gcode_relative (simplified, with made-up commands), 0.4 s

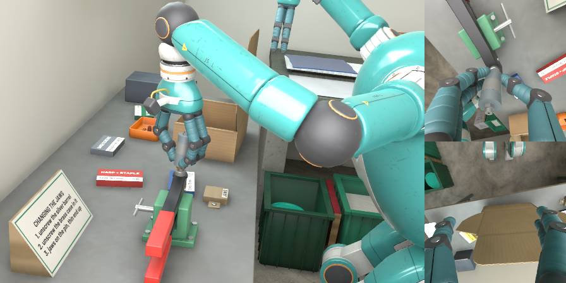R 364 -75 279, 0 0 -100, 0 100 0, 126, tips 0 -75 146, 12 74 147, -12 74 147. L 477 409 128, -8 -8 -99, 92 -40 -4, 16, tips 0 16 145, 12 -16 146, -12 -19 147. Base. Camera 261 1222 480, 18 -92 -35, -97 -23 10

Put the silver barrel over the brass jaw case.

T2 G91 G1 X-0.5 Y-0.3 Z-11.3 A0.1 B-0.1 C0.4 S0.9
